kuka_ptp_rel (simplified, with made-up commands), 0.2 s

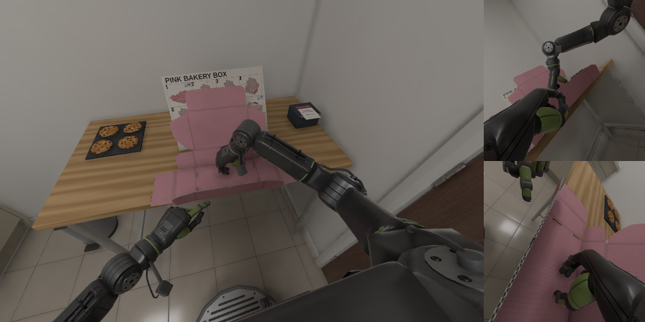R joints 47 25 -47 92 48 -81 -29, 528 -115 885, 15 -32 -94, 38 89 -25, 34, tips 15 22 124, 23 71 125, 6 71 125, -10 41 66, -22 39 60. L joints 0 42 -40 120 41 -12 -9, 377 42 873, 41 -52 -75, -49 57 -66, 0, tips 33 -78 95, 26 -105 123, 5 -40 64, -10 -38 59, -22 -38 55. Torso joints 454. Base. Head -17 48. Camera 96 -22 1421, 65 -19 -74, -29 -96 0

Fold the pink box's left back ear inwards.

R: PTP_REL {A1 0.42, A2 0.17, A3 0.38, A4 0.03, A5 0.20, A6 -0.45, A7 0.37}
R: GRIP(36.4)
L: PTP_REL {A1 -1.32, A2 10.57, A3 -1.98, A4 1.05, A5 3.59, A6 9.32, A7 1.30}
L: SET_index({index_x 1.1, index_y -1.4, index_z -0.5})
